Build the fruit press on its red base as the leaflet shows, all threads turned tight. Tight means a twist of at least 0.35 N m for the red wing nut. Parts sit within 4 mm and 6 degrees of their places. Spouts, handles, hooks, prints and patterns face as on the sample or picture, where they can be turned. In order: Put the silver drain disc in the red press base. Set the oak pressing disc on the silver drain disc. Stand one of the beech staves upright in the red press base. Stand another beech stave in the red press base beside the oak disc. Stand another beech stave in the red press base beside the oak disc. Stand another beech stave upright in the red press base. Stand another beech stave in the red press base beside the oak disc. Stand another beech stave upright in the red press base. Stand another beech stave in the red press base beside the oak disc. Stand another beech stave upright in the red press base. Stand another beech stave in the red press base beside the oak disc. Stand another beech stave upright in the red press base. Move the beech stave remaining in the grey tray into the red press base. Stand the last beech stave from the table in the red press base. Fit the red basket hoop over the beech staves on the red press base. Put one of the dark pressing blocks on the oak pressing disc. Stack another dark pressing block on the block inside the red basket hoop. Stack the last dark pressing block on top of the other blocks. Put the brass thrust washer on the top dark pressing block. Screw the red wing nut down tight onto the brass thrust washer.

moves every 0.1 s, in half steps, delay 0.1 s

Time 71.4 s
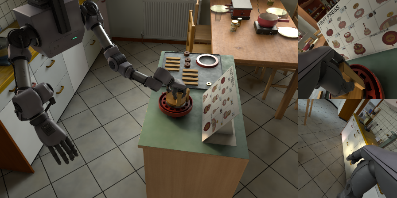C542 R419685389500600500578500438096t515488623i526605624m505606625r484606622l460602603e360691447 L544742521501600506405503468010t514471624i522436625m505455563r488457556l472460551e452700556

L498500499
hold
hold
hold
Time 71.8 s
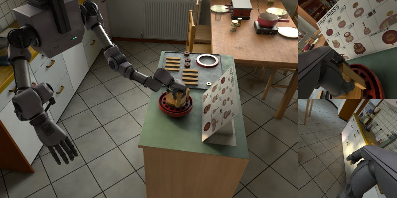C542 R419685389500600500578500438096t515488623i526605624m505606625r484606622l460602603e360691447 L543742521500600508405503468010t514471624i522436625m505455563r488457556l472460551e453700556

hold
Lt505486497i499514496m500500499
L500502500494500499500t504493499i499508498
L500506500489500496500m500500501
L502510501490500497500t502492498r500500501l500500501
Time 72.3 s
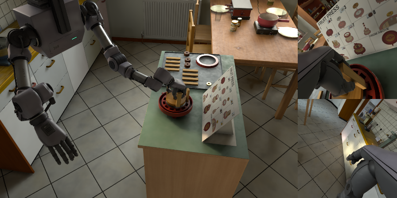C542 R419685389500600500578500438096t515488623i526605624m505606625r484606622l460602603e360691447 L544742521501600506405503468011t515472625i522436626m505455562r488457556l472460551e452700556

L502510501t501491498
L500510500
L500512500
L500512500
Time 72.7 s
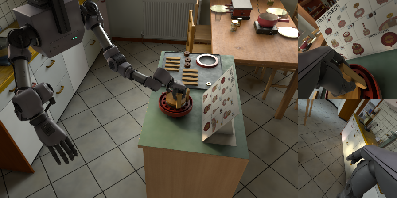C542 R419685389500600500578500438096t515488623i526605624m505606625r484606622l460602603e360691447 L544744521502600502405502468011t516472625i522436626m505455564r488457557l472460552e451702558

L500510500
L500510500
L500510500
L501510503
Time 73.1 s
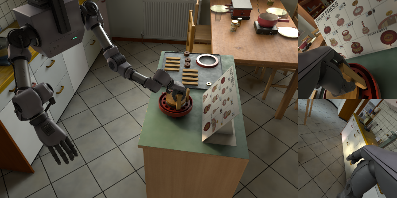C542 R419685389500600500578500438096t515488623i526605624m505606625r484606622l460602603e360691447 L544746521502600502405502468011t515472625i522436626m505455564r488457557l472460552e451702558

L501512503
L501512503
L500510500
hold
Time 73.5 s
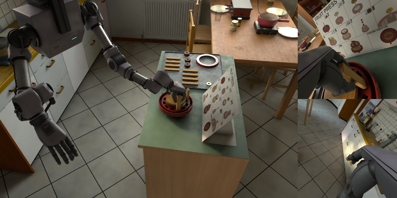C542 R419685389500600500578500438096t515488623i526605624m505606625r484606622l460602603e360691447 L544749521502600502405502468011t515472625i522436626m505455564r488457557l472460552e451702558

L500502500
hold
hold
L500502500t500495499i499505499
L500504500t500499500i500501500
